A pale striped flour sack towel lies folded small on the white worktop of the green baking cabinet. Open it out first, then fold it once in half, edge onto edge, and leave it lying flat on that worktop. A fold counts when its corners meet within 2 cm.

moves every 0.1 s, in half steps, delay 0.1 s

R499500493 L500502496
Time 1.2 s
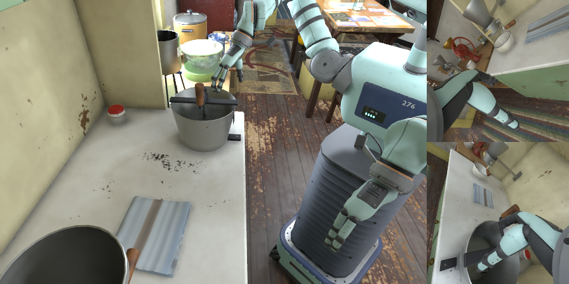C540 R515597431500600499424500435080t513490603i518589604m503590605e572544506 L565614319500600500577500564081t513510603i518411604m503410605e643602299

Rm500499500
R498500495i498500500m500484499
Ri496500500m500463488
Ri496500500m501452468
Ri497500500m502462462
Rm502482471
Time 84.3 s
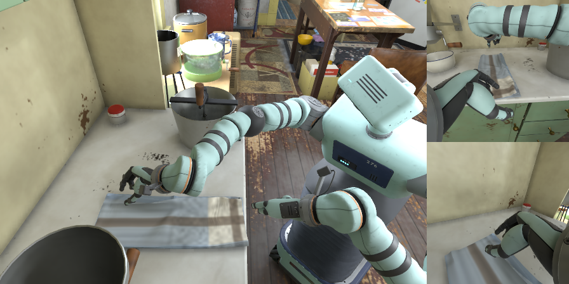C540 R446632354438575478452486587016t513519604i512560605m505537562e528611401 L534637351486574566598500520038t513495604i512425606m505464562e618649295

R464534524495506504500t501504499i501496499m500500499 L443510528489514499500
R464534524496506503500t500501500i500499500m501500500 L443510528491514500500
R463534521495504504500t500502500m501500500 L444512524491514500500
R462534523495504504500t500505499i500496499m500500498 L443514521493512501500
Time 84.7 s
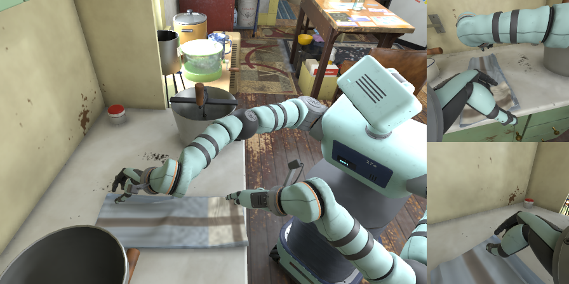C540 R437640360435572477456489589013t513522604i513558605m506536562e524617404 L520639359496579561600499508052t513504604i512417605m505464562e604644307

R463534525496504503500t500500501i500500501m499500500 L445514517495510502500
R465532522496504503500t500501500i500499500 L447516514496510503500
R480518512t500504499i500496499m500500499 L447516514497508501500
R495506502499502502500t500499500i500499500m500500501 L450516511497508501500
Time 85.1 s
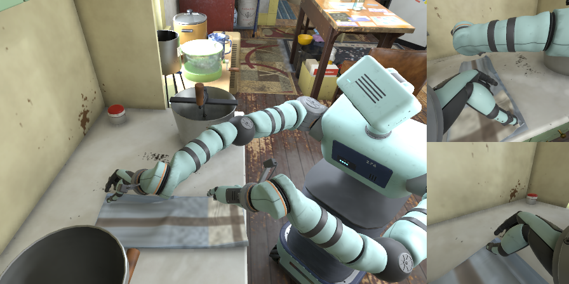C540 R430647365433571477459491591010t513524604i513557605m505536561e523622404 L507643363501581558600499499052t513504604i512417605m505464562e595641318

Rt500498500 L472510505
R502500496500500500500 L491504500
hold
R499500497
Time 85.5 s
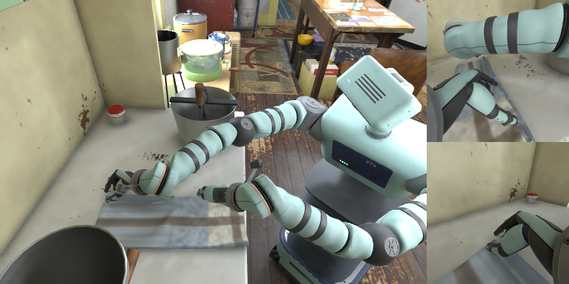C540 R430646365433570477459491591011t513522604i513557605m505536562e523622403 L504644364502582558600500497052t513504604i512417605m505464562e593639322

L501500498500500500500
hold
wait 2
L502502496
L504502497
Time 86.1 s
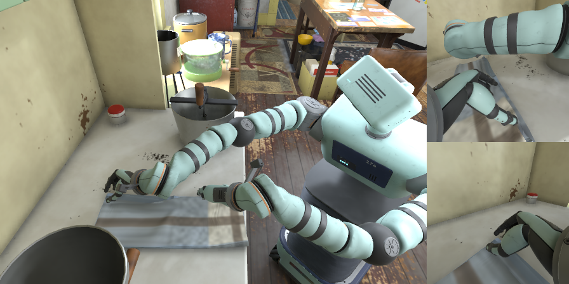C540 R430646365433570477459491591012t513522604i513557605m505536562e524623403 L504644364502582558600500497052t513504604i512417605m505464562e593639322

hold
hold
hold
R498512499498502499500 L501512498
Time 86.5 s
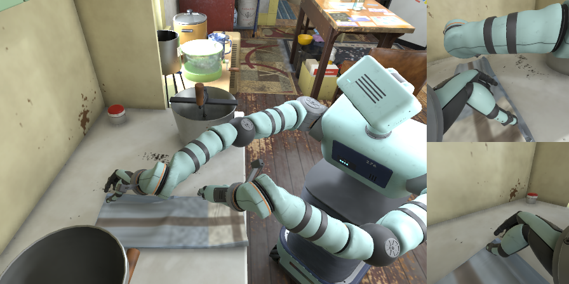C540 R430646365433570477459491591012t513522604i513557605m505536562e524623403 L504644364502582558600500497052t513504604i512417605m505464562e593639322

R497524501496502498500 L502524501501498503500
R497526501497502496500 L501526503
R496520503497502496500 L501520503
R497516501496502498500 L503516504
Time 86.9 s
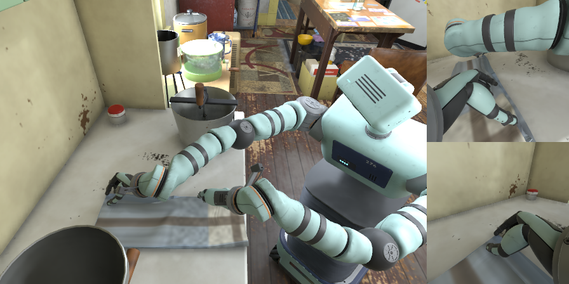C540 R429651366434571476461494592012t513522604i513557605m505536562e523625403 L504649365500582558600501498052t513504604i512417605m505464562e594643321

R499514502 L503516504
L502514501
L501512503
R499502497 L502508501
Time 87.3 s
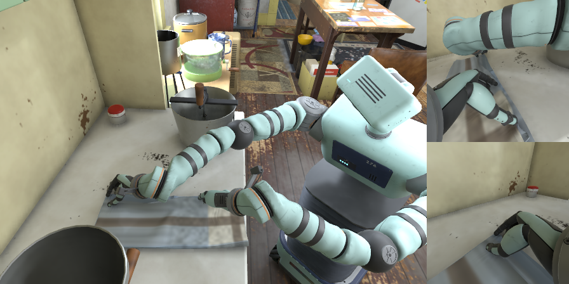C540 R429653367434571476461495592012t513522604i513557605m505536562e523626404 L504651366500582558600501498052t513504604i512417605m505464562e594645321

L501504498
hold
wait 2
Rt499499501
R501502498
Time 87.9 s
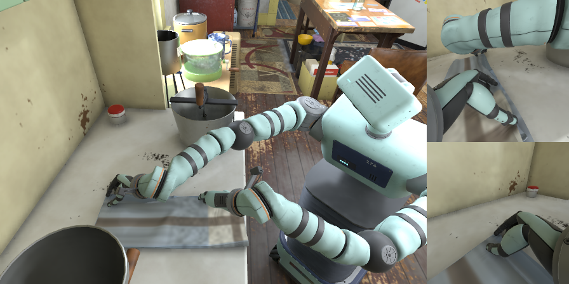C540 R429653367434571476461495592012t513522604i513557605m505536562e523626403 L504652366500582558600501498052t513505604i512417605m505464562e594645322

R500504500
hold
Rt498500500
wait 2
Rt497500499 L502480496t499499501
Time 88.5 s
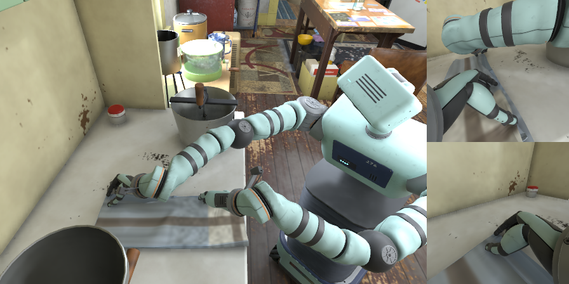C540 R429653367434571476461495592012t514521605i513557605m505536562e522625404 L504652366500582558600501498052t513505604i512417605m505464562e594645322

Rt498505499i500498500 L507460495t499496501i500502500
Rt499504499 L527462488502496501500t500490500i500508500
R499504497t499508499i500495499m500500499 L548472476503492499500t500490500i500511500
Rt499508498i500494498m500500497 L561480468505492498500t500492499i500510499
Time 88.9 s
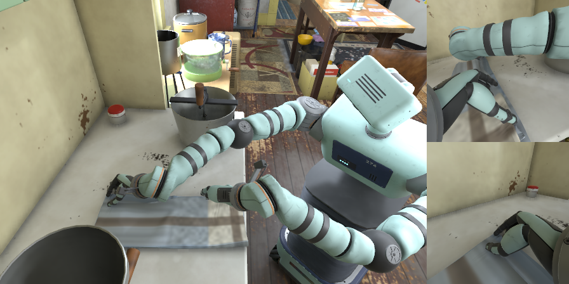C540 R429653367434571475461496592010t514523604i513556605m505536562e522625404 L507645365499582558600501500047t512501605i513420606m505464562e595643319

L569486465505492498500t500492499i500508499
Ri500497499m500500497 L571488466505490498500t500498500i500503500e539518453
Rt499500501i500501501m500500497 L567490469505490498500t500501500i500502500
Rt499499501 L543494480504496497500t500501500
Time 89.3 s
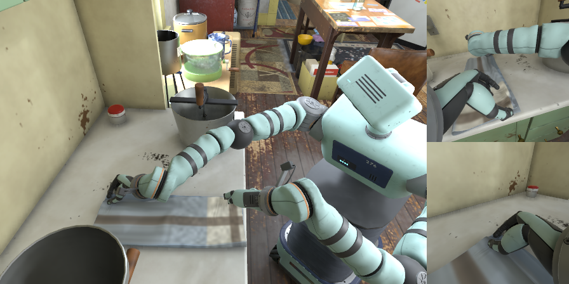C540 R429653367434571476461495592001t514530603i513550604m505536559e522626404 L521641358495580560600501507031t512491604i513431605m505464562e605647306

Lt500496500i500505500
Rt499501500i500499500 Lt500499500i500501500
Ri500498500 Lt500499500i500502500
R499502497 Lt500499500i500499500
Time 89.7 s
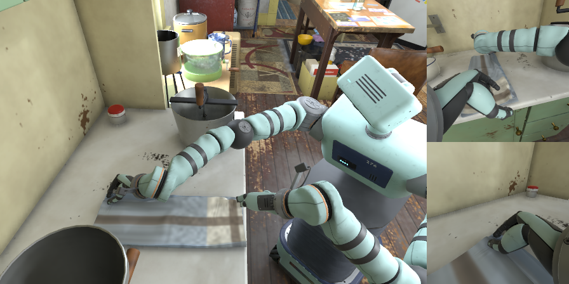C540 R429653367434571476461495592001t514530604i513551605m505536557e522626404 L527641356494579561600500509030t512491605i513433605m505464562e609648302

Rt499501500
Rt499502500i500498500
hold
Rt499501500i500499500m500501501
L497500496
Rm500500502
Rt499500500i500501500m500500502
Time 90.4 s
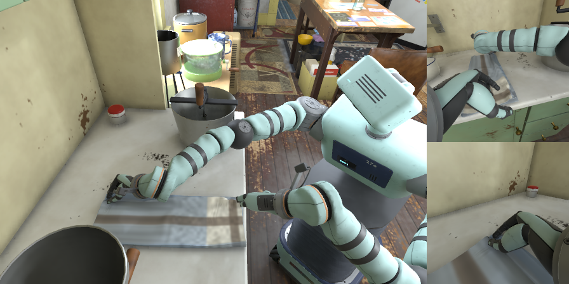C540 R429653367434571476461495592000t514531604i513549605m505537557e522626404 L527640356495579561600500509029t513490605i513433605m505464562e609648302

Rt499499500m500500502
Rm500500502
Rt499499500i500501500
Rt499496500i499503500m500500502
Rt499493501i499505501m500500502
Rt499492501i499506501
Rt499492501
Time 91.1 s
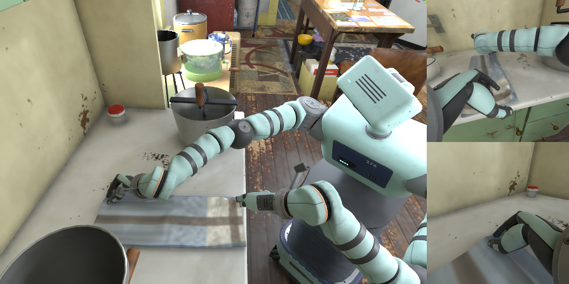C540 R429653367434571476461495592004t514528604i513553605m505537562e522625404 L526640356495579561600500509029t513490605i513433605m505464562e609648302

Rt498492500i500503500
Rt498493500
hold
hold
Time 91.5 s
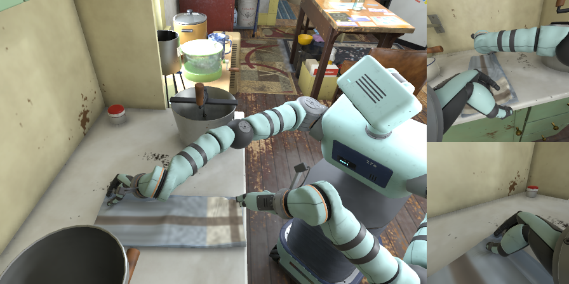C540 R429653367434571476461495592011t514523604i513556606m505537562e522625404 L526640356495579561600500509029t513490605i513433605m505464562e609648302

Rt497496501
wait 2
R500498496
R501486494504500502500t497498500
R504476493507498504500t497499500
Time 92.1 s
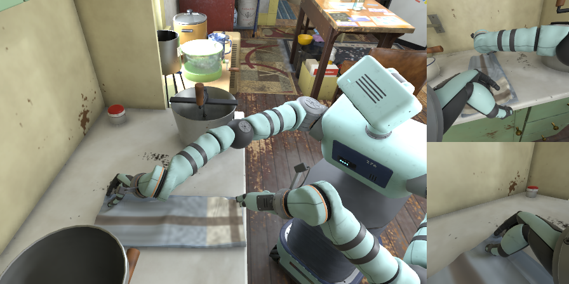C540 R429652367434571476461494592015t512519605i513557606m505537562e523625404 L526640356495579561600500509029t513490605i513433605m505464562e609648302

R506472494507498504500t500502500
R512470491505498503500t501503500e499478506
R522470480506496501500t502503500e500470509
R531468473504496500500
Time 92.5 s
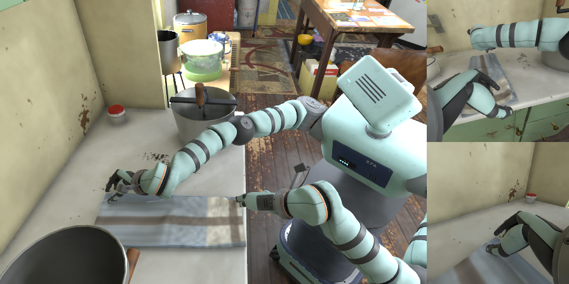C540 R431646365432570478459490591013t511521605i513557606m505537562e523622404 L526640356495579561600500509029t513490605i513433605m505464562e609648302

R534468471504496500500
R535466469505496498500
R535468469504496497500
R527476476503496499500
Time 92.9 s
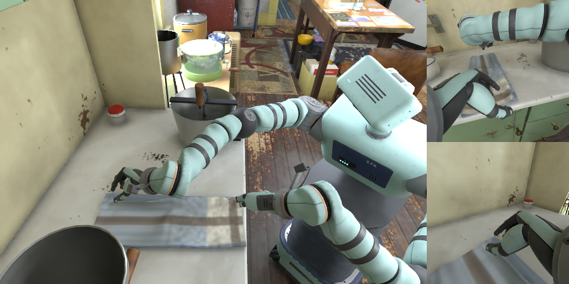C540 R440637359434572478456487589012t512522605i513557606m505537562e525614404 L526640356495579561600500509029t513490605i513433605m505464562e609648303

R511490488
hold
hold
R500502496
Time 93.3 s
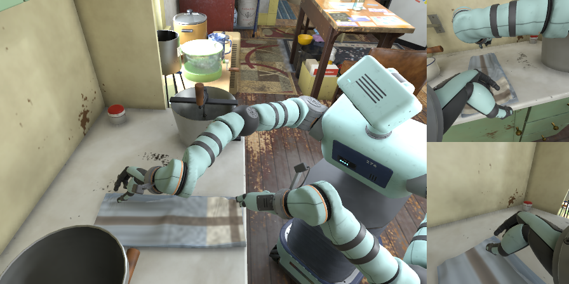C540 R441636358434572478455486588012t512522605i513557606m505537562e525613404 L526640356495579561600500509029t513490605i513433605m505464562e609648303

R513490489505498496500t500495500i500505500 L515496494502494501500
R536474476511494492500t500490500i500510500 L537488486506484501500
R553464465515492490500t500490500i500510500 L554480482511480501500
R557460463517490486500 L559480480511478501500
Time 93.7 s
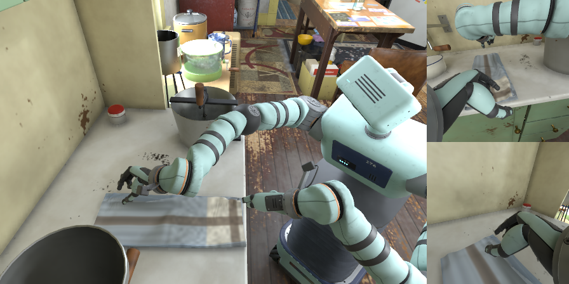C540 R447632355437575480452483586021t512516605i513563606m505537562e527611403 L531638355489577563599500517029t513490605i513433605m505464562e612648299

R554462464517490486500 L544486483507484499500
R553464465516492488500 L518494492503494499500
R541474472512494491500 L502500496
R518488485507496495500
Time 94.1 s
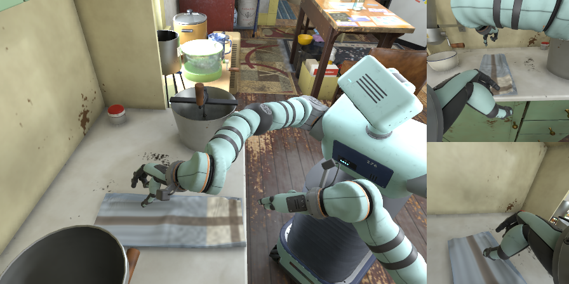C540 R460624348446583485444478580028t512511605i513567606m505537562e533607398 L539635353482574565596500526029t513490605i513433605m505464562e620647294

hold
hold
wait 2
R498500495
R497500494
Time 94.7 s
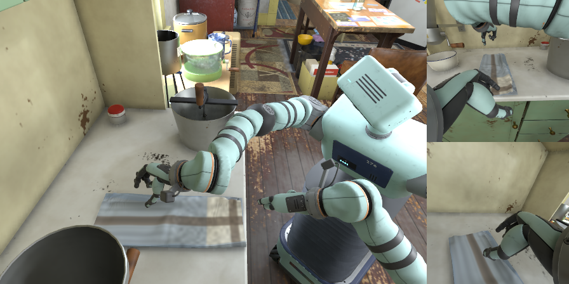C540 R461623347447584486443477579028t512511605i513567606m505537562e534607396 L539635353483574565597500526029t513490605i513433605m505464562e619647294

R497500494
hold
hold
R480512512497506505500t500504500i500497500
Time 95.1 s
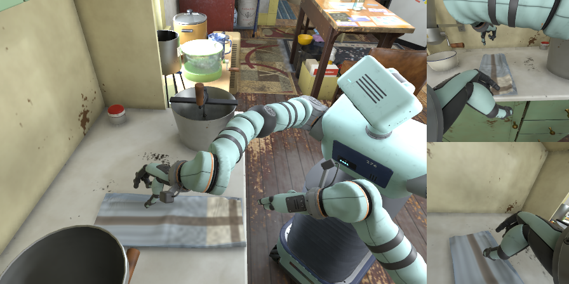C540 R461623347447584486443477579028t512511605i513567606m505537562e535607395 L539635353483574565597500526029t513490605i513433605m505464562e619647294

R461522529496512511500t500509500i500491500
R457528533496512511500t500513500i500488500
R457528533496512511500t500512500i500488500e475506525
R458528534495512509500t500505499i500495499
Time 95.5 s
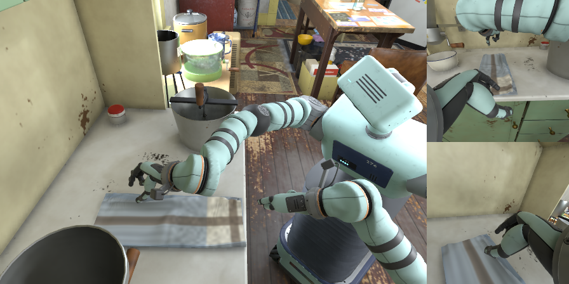C540 R454627353441580488450476583017t512518605i513560606m505537562e531609399 L539636353483574565597500526029t513490605i513433605m505464562e619647294

R461528533495512504500i500497500
R463532534496512500500t500501499i500498499
R463536534494510499500t501505499i501494499m500500499
R463534534492510498500t500500501i500498500m500500501
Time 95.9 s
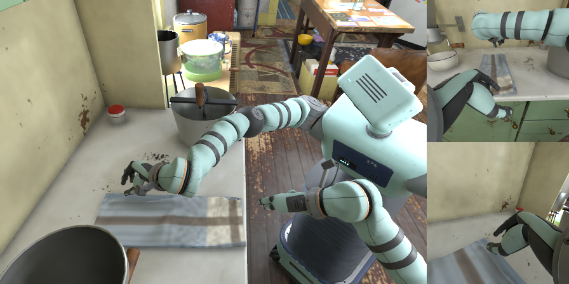C540 R445633361437577491459478589009t512524604i513554605m505537562e528612401 L539635353483574565597500526029t513490605i513433605m505464562e620647294

R465534535492510498500t500499500m500500501
R468534537495512502500t500503499i500496499m500500499
R470534538495514504500t500501500i500499500m499500500
R469536540495516504500t501506499i501496499m500500498
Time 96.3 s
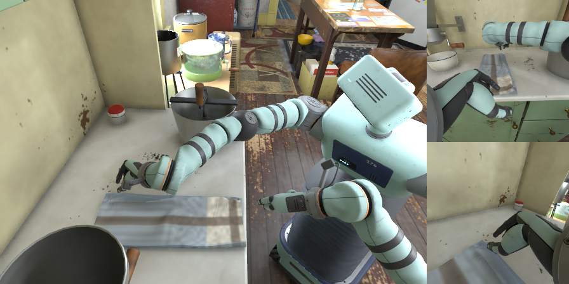C540 R437641370437577491467483593006t513525604i513551605m505537563e525617403 L539635353483574565597500526029t513490605i513433605m505464562e620647294

R473532537495514504500t500505499i500497499m500500497
R484518521496508503500t500499501i500503501m500500501
R494506506i499504501
R501500498m500500502
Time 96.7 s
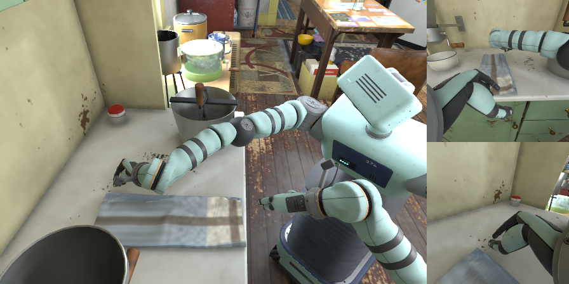C540 R432647378434575495476486596000t513530603i514548604m505537560e523623404 L539636353483574565597500526029t513490605i513433605m505464562e620647294

hold
R501502494t500498500i500503500
R500504479499494502500t500497500
R501504464495488504500
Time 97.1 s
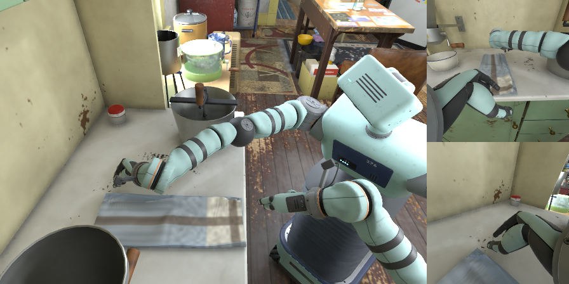C540 R432647378434575494476486596005t513526605i513552605m505537562e523623403 L539635353483574565597500526029t513490605i513433605m505464562e620647294

R503506458494488503500
R503506458494488503500
R501506457493486505500
R499504461493486505500
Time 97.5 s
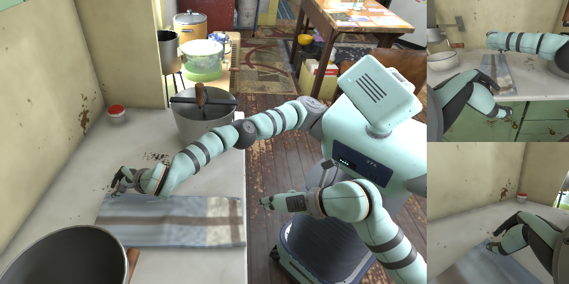C540 R432648369433573486468489594009t513524605i513554605m505537562e525624402 L539635353483574565597500526029t513490605i513433605m505464562e620647294

R500504475
hold
hold
R499500497
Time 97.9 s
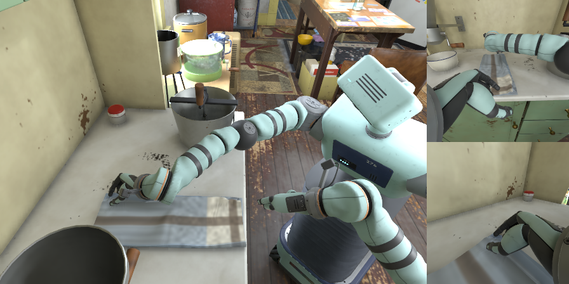C540 R432649364432571479463492592009t513524605i513554605m505537562e525624401 L539635353483574565597500526029t513490605i513433605m505464562e620647294

hold
R495504502498500499500
R490510506496500498500
R488512509495500497500
R488512509495500497500
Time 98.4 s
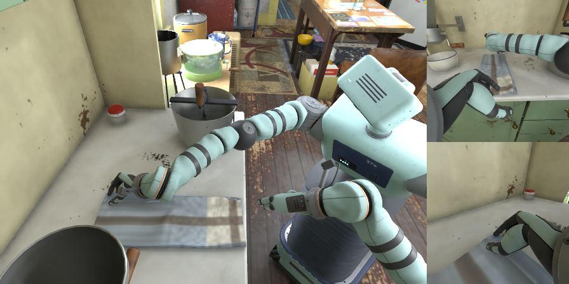C540 R431650366433571478462494592009t513524605i513554605m505537562e525624401 L539635353483574565597500526029t513490605i513433605m505464562e620647294

R493512505496500498500
R498514499496500498500
R502512496496500498500
R501508498
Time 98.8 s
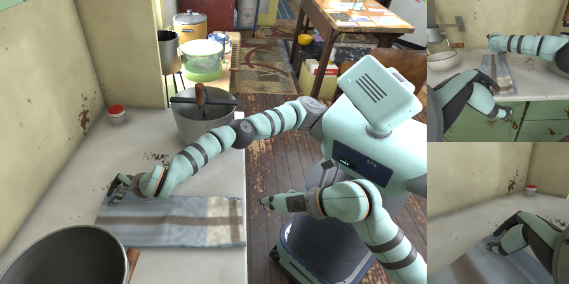C540 R430652367434571475462498593009t513524605i513554605m505537562e523625403 L539635353483574565597500526029t513490605i513433605m505464562e620647294

R499504497
R499504497
hold
hold
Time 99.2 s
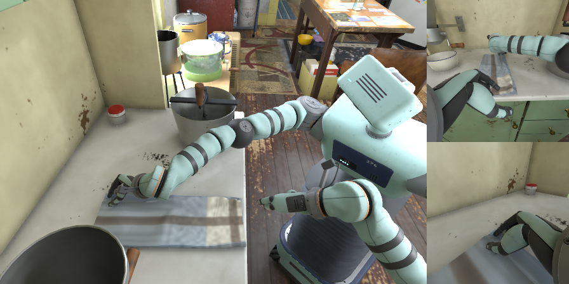C540 R430653367434571475462498593009t514524605i513554605m505537562e523625404 L539635353483574565597500526029t513490605i513433605m505464562e620647294

Ri499501500
Rt498498499i499503500
R496504498t498492499i499509500
R496504500t498491499i499510500
R496504500t499491500i500510500
R496504500t499493500
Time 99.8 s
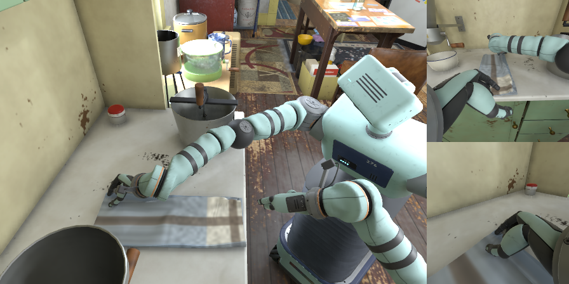C540 R429653367434571475462498593019t513518604i512562605m505537562e523625404 L539635353483574565597500526029t513490605i513433605m505464562e620647294

R496502500t499494500i500504500
R496502500t499502500i500498500
Rt500507500i501493500m500500498
R499502497m500500497
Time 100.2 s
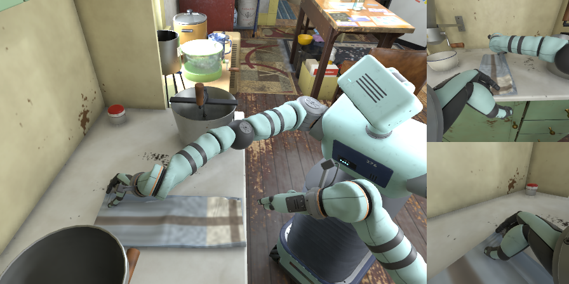C540 R429653368435571475462498593020t513517604i513563605m505537562e523626404 L539635353483574565597500526029t513490605i513433605m505464562e620647294

R499492497503498499500t500505500i500496500
R499480497504498500500t500503500i500498500m500500497
R502476501506500501500t500502500i500498500
R505480507506502501500t500502500m500500498
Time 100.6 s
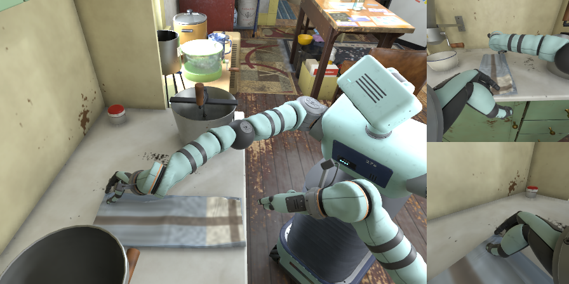C540 R429650368435572476462496592013t513522604i513559605m505537559e523625403 L539635353483574565597500526029t513490605i513433605m505464562e620647294

R507486520510510499500i499497500m500500504
R510492531513516498500i500498500
R514496533513518498500t500505499i500494499m500500502
R512496532511518497500t499499500i499500500m500500502
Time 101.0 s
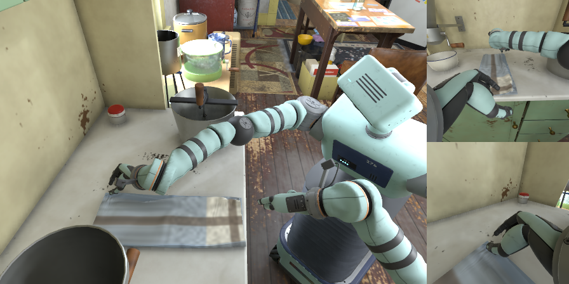C540 R431647374434574487469489595010t513523604i513556605m505536561e523623405 L539635353483574565597500526029t513490605i513433605m505464562e620647294

R507498520508512498500t500502500i500497499m500500501
Rt499498501i499501501
Rt500501500i501498500
Rt500504499i501495499m500500498
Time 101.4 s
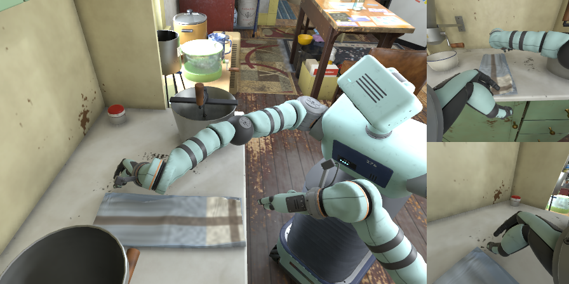C540 R432647378434575495476485596008t513524604i513554605m505536562e522622405 L539635353483574565597500526029t513490605i513433605m505464562e620647294

Rt500500501i500501500m500500501
Rt500499501i500502501m500500501
Ri499503501m500500501
R501502498
